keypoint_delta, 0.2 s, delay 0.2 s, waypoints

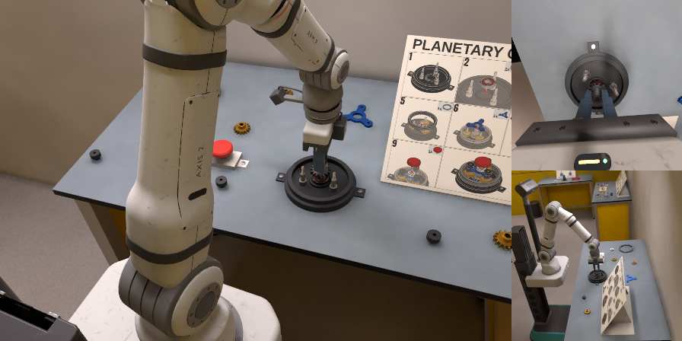R 86 638 668, 0 100 0, 32 0 95, 17. Camera 710, -5 70 71, 100 7 0

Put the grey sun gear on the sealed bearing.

R501505500502501511496501492
